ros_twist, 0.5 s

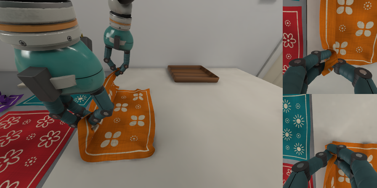R 572 97 899, 20 24 -95, 4 -97 -24, 0, tips 0 -3 146, 12 3 146, -12 4 148. L 335 101 886, 18 7 -98, 0 -100 -8, 0, tips 0 4 143, 12 -5 145, -12 -4 145. Base. Head 0 34. Camera 196 0 1041, 83 0 -56, 0 -100 0

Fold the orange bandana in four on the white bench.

right_twist: {linear: {x: -0.005, y: -0.073, z: -0.057}, angular: {x: 0.25, y: 0.04, z: 0.02}}
right_gripper: {position: 0.000}
right_thumb: {thumb_x: 0.000, thumb_y: 0.000, thumb_z: 0.000}
right_index: {index_x: 0.000, index_y: 0.000, index_z: 0.000}
right_middle: {middle_x: 0.000, middle_y: 0.000, middle_z: 0.000}
left_twist: {linear: {x: -0.008, y: -0.064, z: -0.050}, angular: {x: 0.31, y: 0.01, z: 0.02}}
left_gripper: {position: 0.000}
left_thumb: {thumb_x: 0.000, thumb_y: 0.000, thumb_z: 0.000}
left_index: {index_x: 0.000, index_y: 0.000, index_z: 0.000}
left_middle: {middle_x: 0.000, middle_y: 0.000, middle_z: 0.000}
cmd_vel: {linear: {x: 0.000, y: 0.000}, angular: {z: 0.000}}
head: {pan: 0.00, tilt: 0.00}
